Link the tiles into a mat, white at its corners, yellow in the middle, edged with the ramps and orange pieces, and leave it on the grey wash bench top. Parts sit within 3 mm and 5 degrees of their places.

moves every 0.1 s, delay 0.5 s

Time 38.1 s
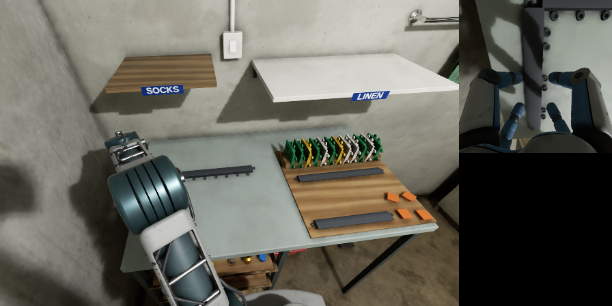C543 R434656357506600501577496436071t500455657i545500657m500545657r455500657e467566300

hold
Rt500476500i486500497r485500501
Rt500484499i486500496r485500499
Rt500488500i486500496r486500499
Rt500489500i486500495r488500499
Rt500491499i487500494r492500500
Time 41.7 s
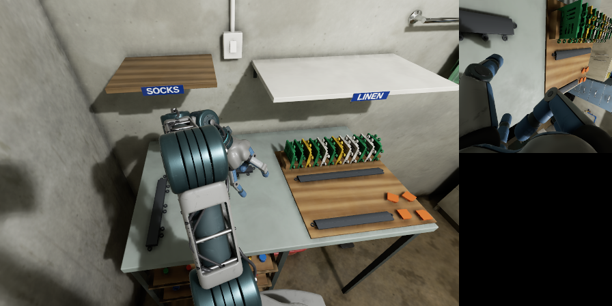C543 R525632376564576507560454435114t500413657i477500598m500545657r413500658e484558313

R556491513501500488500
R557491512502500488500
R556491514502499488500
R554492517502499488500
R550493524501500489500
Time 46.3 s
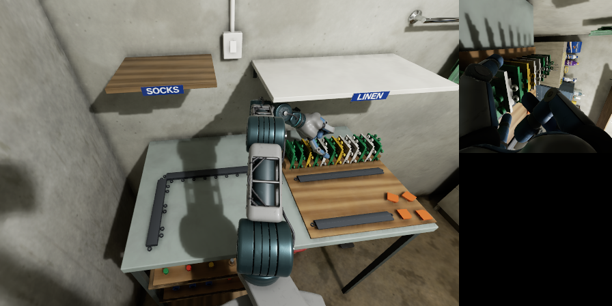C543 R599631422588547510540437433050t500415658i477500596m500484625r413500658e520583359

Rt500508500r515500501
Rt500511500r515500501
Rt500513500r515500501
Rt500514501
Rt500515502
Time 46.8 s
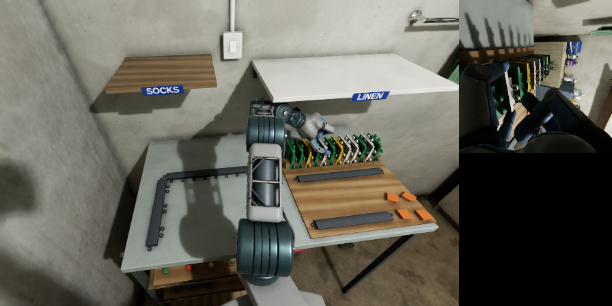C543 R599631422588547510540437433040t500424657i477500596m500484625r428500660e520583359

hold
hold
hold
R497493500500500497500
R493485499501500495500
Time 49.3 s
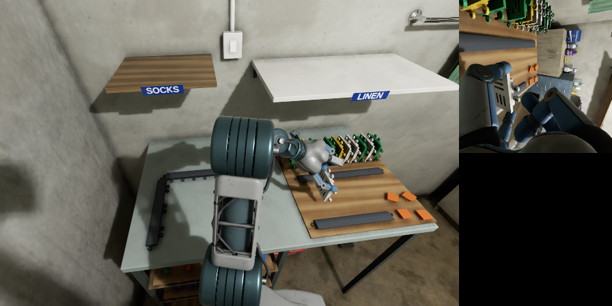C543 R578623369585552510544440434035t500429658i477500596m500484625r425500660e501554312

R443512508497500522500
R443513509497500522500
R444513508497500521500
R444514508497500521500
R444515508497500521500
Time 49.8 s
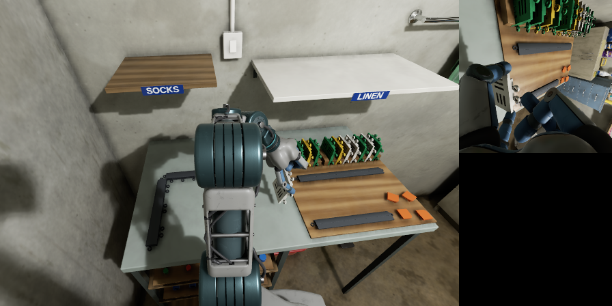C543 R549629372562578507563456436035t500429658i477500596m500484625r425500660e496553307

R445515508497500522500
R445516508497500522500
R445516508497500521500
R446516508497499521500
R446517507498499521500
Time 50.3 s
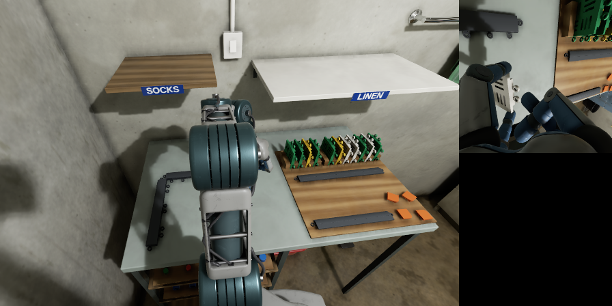C543 R519637375530595502574478437035t500429658i477500596m500484625r425500660e495553308

R448519509498500520500
R450521510498500518500e503514525
R459522512498500514500
R468521512499500510500
R478517511500500506500
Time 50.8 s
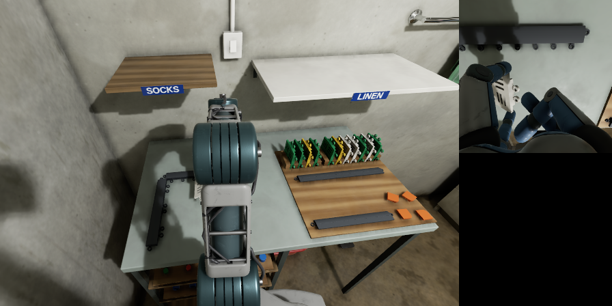C543 R490646378496600498578502438035t500429658i477500596m500484625r425500660e496555312

R487513509
R493507505
hold
R500500500500500501500
hold
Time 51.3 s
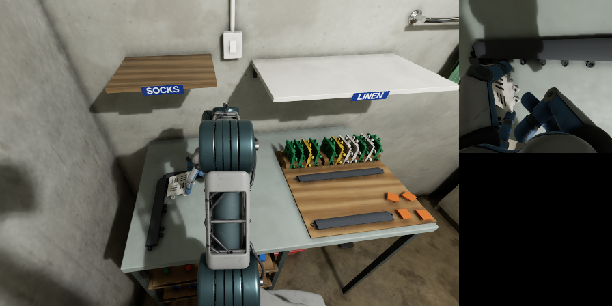C543 R471656383476597495576515437035t500430658i477500596m500484625r425500660e496562323

hold
R501502501500499502500
R501504501500498504500
R503507502500498507500
R503508501500498508500
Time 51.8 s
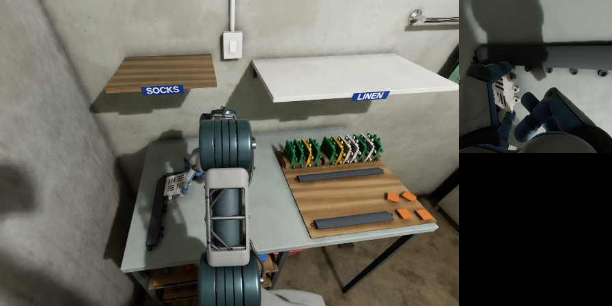C543 R469658384475597495576516437035t500430658i477500596m500484625r425500660e496563325

R503508501499498508500
R501507501499498508500
R501507501500499506500
R501507501500499504500
R500505500
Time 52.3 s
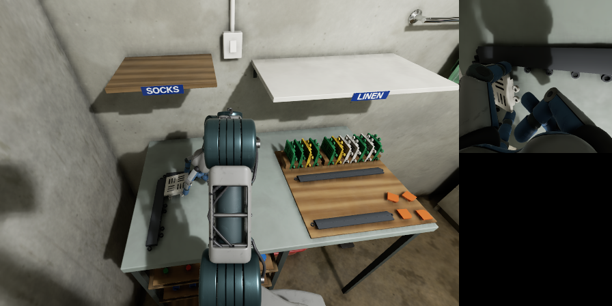C543 R469660385467594494576523439035t500430658i477500596m500484625r425500660e499564328

R499503502
R498501502
R497500501500500499500
R498499500501500498500
R499498500501500497500
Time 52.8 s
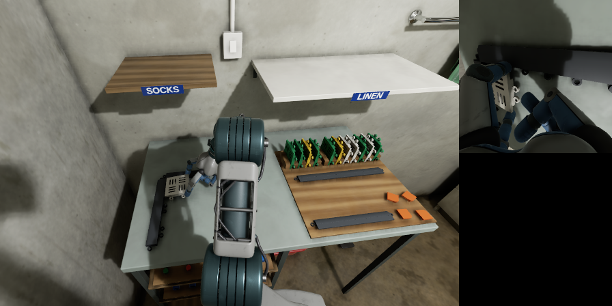C543 R469664385459591493575529441035t500430658i477500596m500484625r425500660e503567332

R500498500500500497500
R500499500500500497500
R499499500
hold
hold
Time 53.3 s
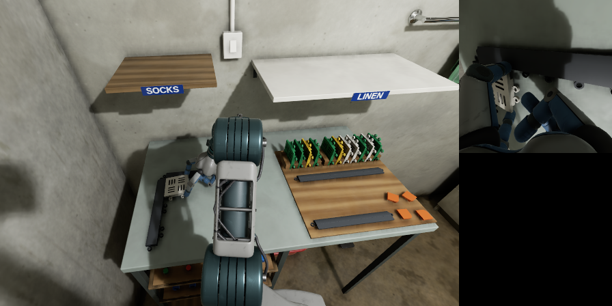C543 R469664386462592494576527441035t500430658i477500596m500484625r425500660e501567332

hold
Rt500491501r498500501
Rt500492501r499500501
Rt500492501r500500501
Rt500491500r498500501
Rt500490499r492500499
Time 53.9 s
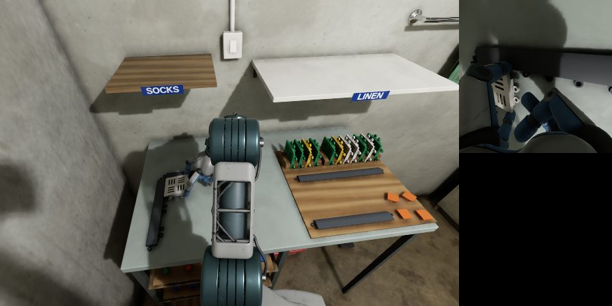C543 R468663386464593494576525441035t500430658i477500596m500484625r425500660e500566331

Rt500493498r489500497
Rt500498499
hold
hold
hold
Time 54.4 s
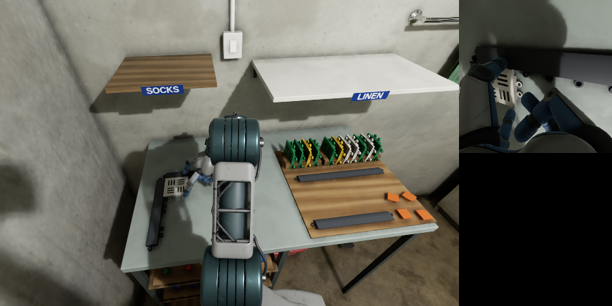C543 R468663386464593494576525441048t500417659i477500596m500484625r423500661e500566331

R500495500e499496499
R500487500e499488499
R500479500e500480499
R501477500e500478499
R501479500e500479500
R500486500e500484501
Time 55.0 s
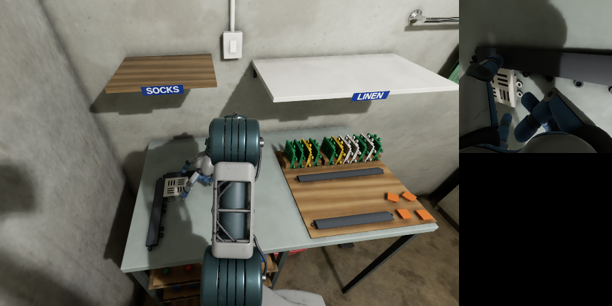C543 R468663386464593493576525441052t500413658i477500596m500484625r413500658e500566331

R500494500
hold
hold
hold
hold
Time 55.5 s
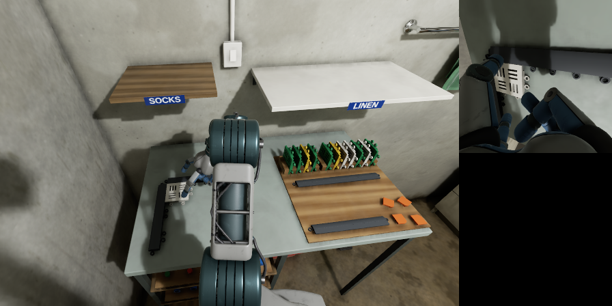C543 R469663386464593494576525441052t500413658i477500596m500484625r413500658e500566331

R506498499500500497500
R513495498501500494500
R521492496502500490500
R528489494502500487500
R534487493502500483500
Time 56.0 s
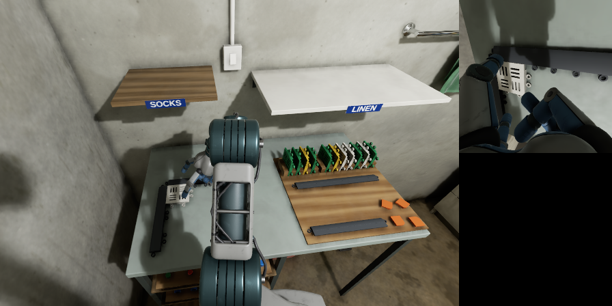C543 R468663386464593494576525441052t500413658i477500596m500484625r413500658e500567331

R540485493502501480500
R542484492503501479500
R543484492503500479500
R543485491503500478500
R542485492502501478500
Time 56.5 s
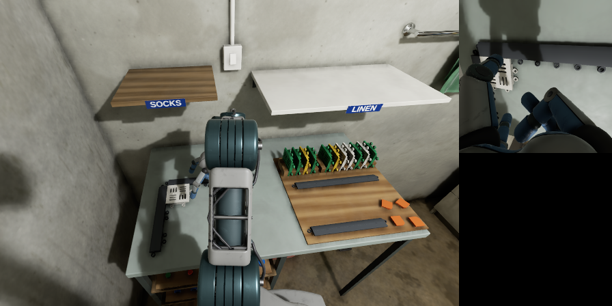C543 R481659384482598496580512441052t500413658i477500596m500484625r413500658e497562323

R542485492502501478500
R543485493503500478500
R544485492503500478500
R543485492503501478500
R543486492503501478500
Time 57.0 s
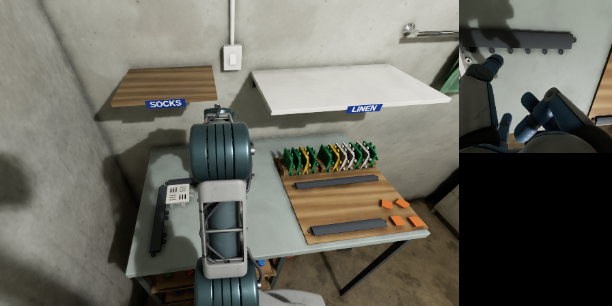C543 R504652380517598501579487440052t500413658i477500596m500484625r413500658e493557314

R543486492502500478500
R544486492502500478500
R544486493503501478500
R544486493503501478500
R543486495503500478500
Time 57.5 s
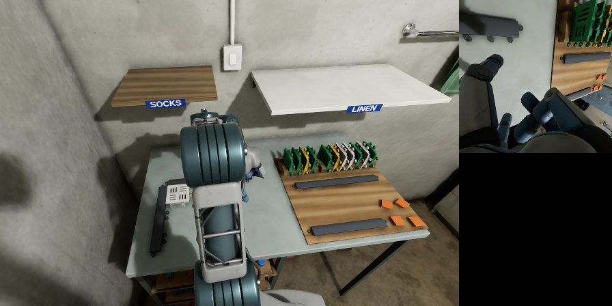C543 R527644376551586506569463438052t500413658i477500596m500484625r413500658e490557312

R539488501503500480500
R533491509502500483500
R526493521502500487500
R519495533502500490500
R511498545501500493500
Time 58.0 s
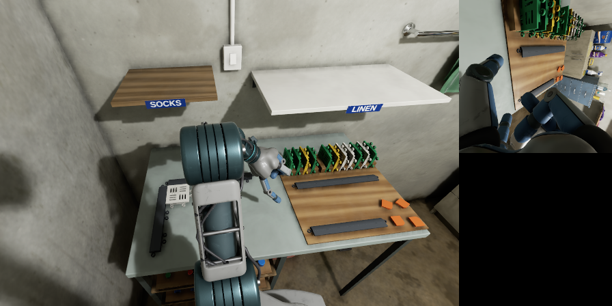C543 R550636372579561509551443435052t500413658i477500596m500484625r413500658e490558315

R503501554500500496500e501530542
R498502558
R497503556
R497503550
R498502542
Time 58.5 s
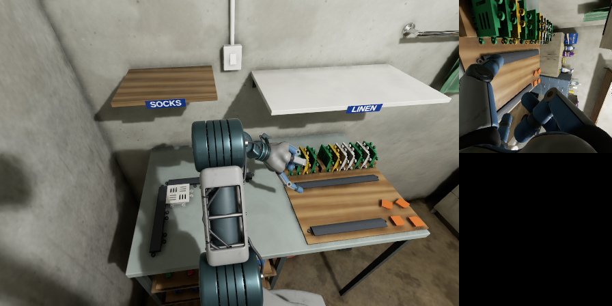C543 R563632385590542510537436433052t500413658i477500596m500484625r413500658e492567331

R498501530
R499501520
hold
R499500503
hold
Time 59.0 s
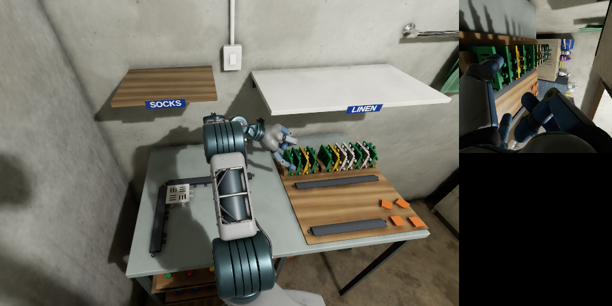C543 R561633412591541509536435433052t500413658i477500596m500484625r413500658e494583351

hold
hold
R502504501
R504510501
R507515501501500499500
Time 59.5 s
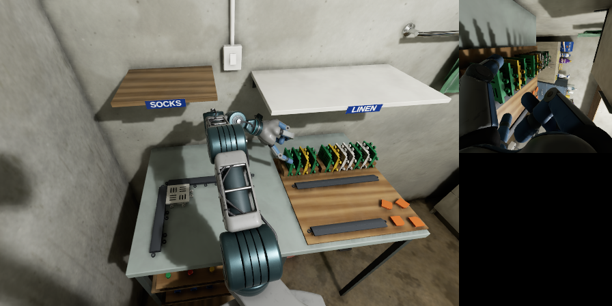C543 R561633417591541510537435433052t500413658i477500596m500484625r413500658e495587355

R507517501
R505515501
R504511502
hold
hold
hold
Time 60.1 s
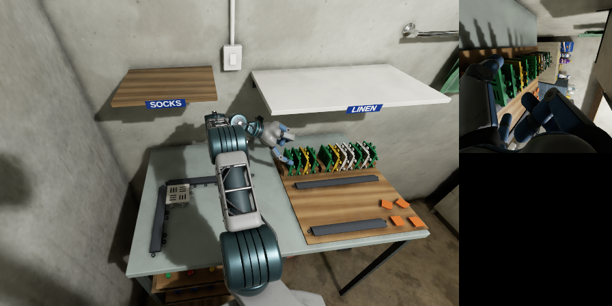C543 R563638417591540510536436432052t500413658i477500596m500484625r413500658e496590356

hold
hold
Rt500509500r508500501
Rr515500503
Rt500509500r515500503
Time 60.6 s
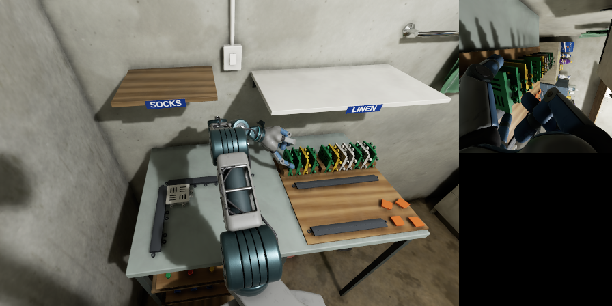C543 R564642418591540510536436432052t500413658i477500596m500484625r413500658e496591357

Rt500507499r514500502
Rr510500501
Rt500507499r512500501
Rt500510500r515500501
R500500500t500512500r515500501
Rt500514501
Rt500515502
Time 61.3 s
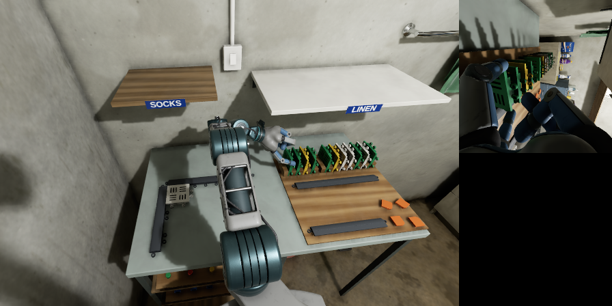C543 R564642418591540510536436432041t500424657i477500596m500484625r428500661e496591357

Rt500515503
hold
hold
R500492500
R500484499
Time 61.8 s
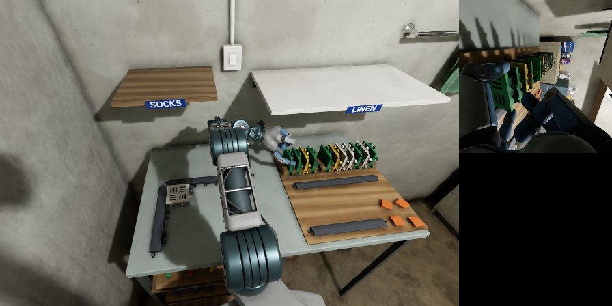C543 R564642418591540510536436432038t500427656i477500596m500484625r428500661e496591357

R500479497
R501479494499500500500
R502485486
R503492475
R504496463
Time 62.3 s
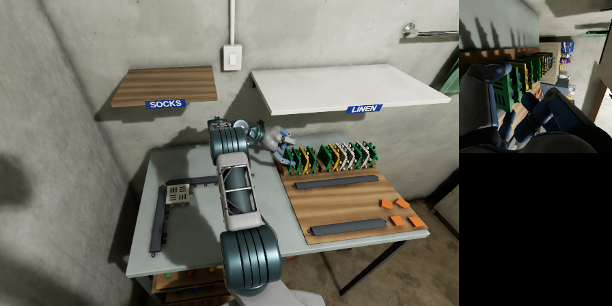C543 R564640418591540510536436433035t500430658i477500596m500484625r425500660e496589356

R506498454
R507498449
R505498449500501501500
R500500456499501503500
R495502466499501505500
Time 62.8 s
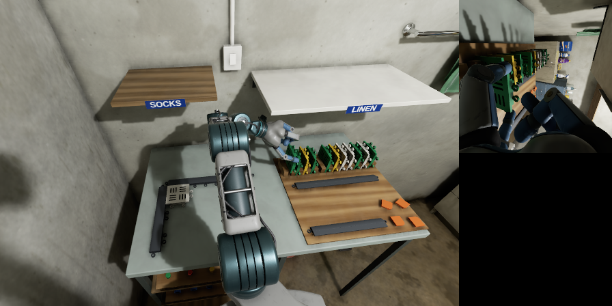C543 R565632410591540510536435433035t500430659i477500596m500484625r425500660e496579348

R488504480499501509500
R481506490498501512500
R473508496497500515500
R467510500497500518500
R465511501498501520500
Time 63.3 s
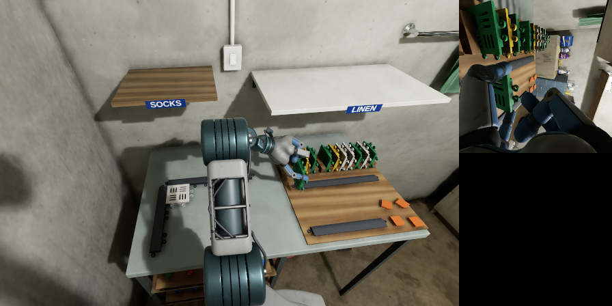C543 R567632386590542510538436433035t500430659i477500596m500484625r425500660e494566330

R465512501497501521500
R465512501497500521500
R464513501497500521500
R465514501498501521500
R465514502498501521500
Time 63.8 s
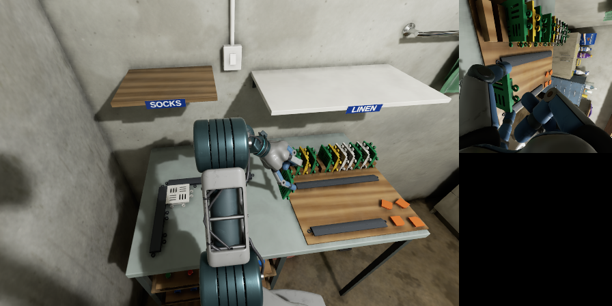C543 R554636382577563508552445435035t500430659i477500596m500484625r425500660e493561322

R465514502497500521500
R465515501497500521500
R465516501497500521500e507502498
R465516501498501521500
R464517501498501521500
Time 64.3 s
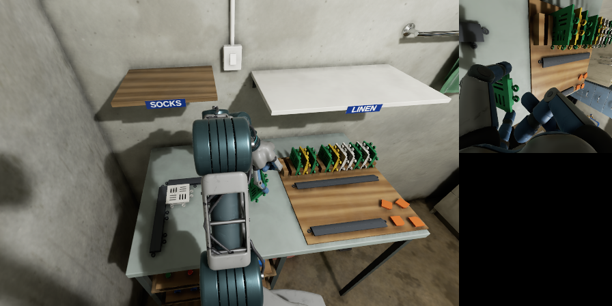C543 R532645382546588504570466437035t500430659i477500596m500484625r425500660e495558318

R465518502498500522500
R464520503497500521500
R464522505498500520500
R467524508498501516500
R473524509499501511500
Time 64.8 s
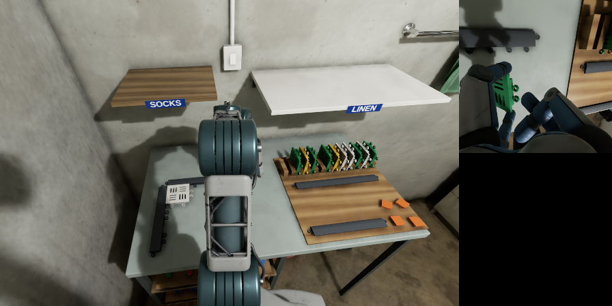C543 R515652383516599500577487437035t500430659i477500596m500484625r425500660e498558318

R480520509500500507500
R488514507
R495507504
hold
hold
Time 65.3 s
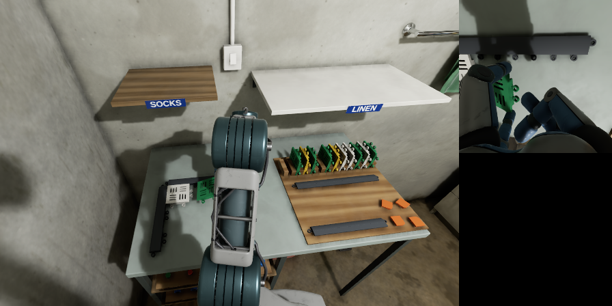C543 R496663385486599496577508437035t500430659i477500596m500484625r425500660e502563327

R500500500
hold
R500501500500500501500
R500503501500499503500
R501505502500498505500
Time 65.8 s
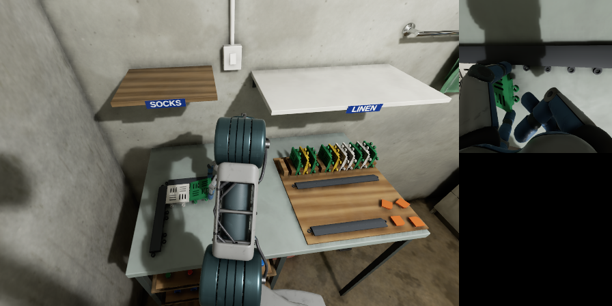C543 R491668387482598496577512437035t500430659i477500596m500484625r425500660e503565330

R501507502500497506500
R501508502500497506500
R500508502500497506500
R500507501500498505500
R500506501
R500505501
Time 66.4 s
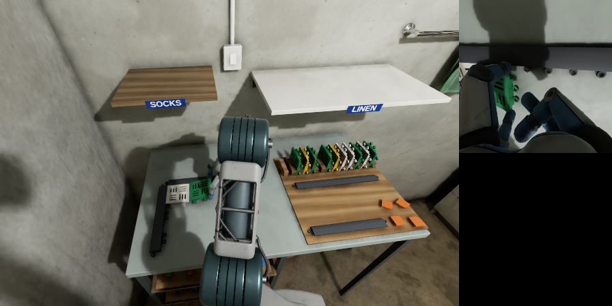C543 R491670388476597495578516439035t500430659i477500596m500484625r425500660e505566332

R498502502500500499500
R498500502500500498500
R498499502500500498500
R499499501500500498500
R499499500500500498500
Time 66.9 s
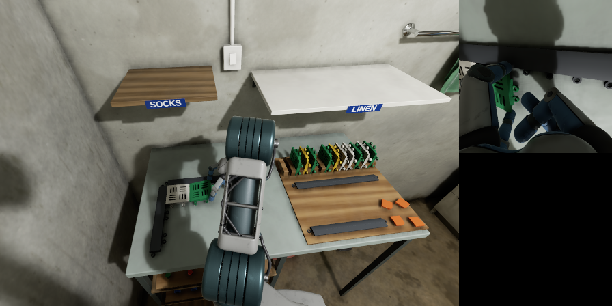C543 R491673388470595494578521442035t500430659i477500596m500484625r425500660e508569335

R500499500501500498500
R500499500
hold
hold
Rt500491501r497500500
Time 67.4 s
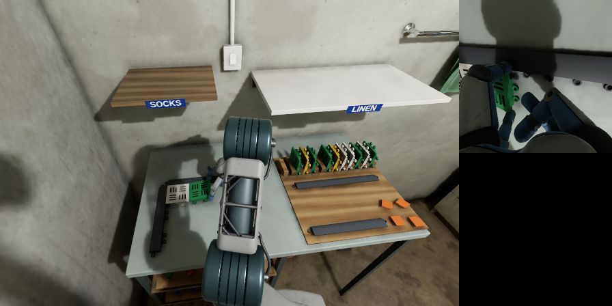C543 R490673389474596494579518442035t500430659i477500596m500484625r425500660e506569335

Rt500492501r498500501
Rt500493501r500500501
Rt500491499r501500501
Rt500492499r495500499
Rr490500498
Rt500497499r490500497
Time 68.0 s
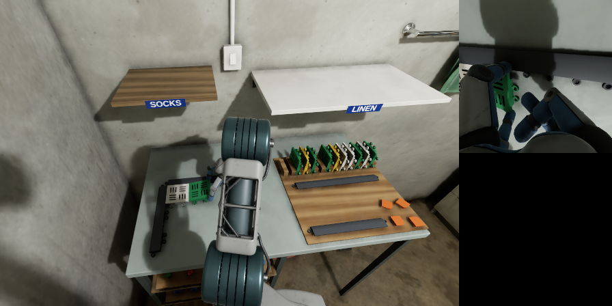C543 R490673389475597495579518442038t500426659i477500596m500484625r424500660e506568335

Rt500498499
hold
hold
R500492498499501498500
R502484497499502496500
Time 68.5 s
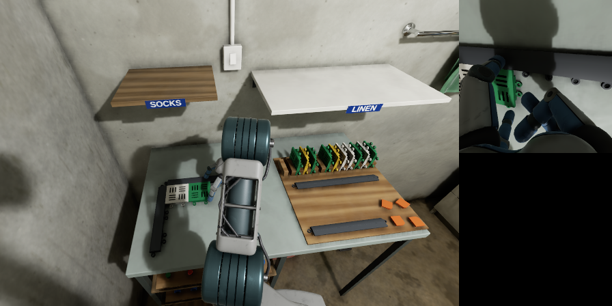C543 R490673389475597495579518442050t500415659i477500596m500484625r418500660e506568335

R505476496500503493500
R510472496501504491500
R517475497501503487500
R525480498501501484500
R530484500502500482500
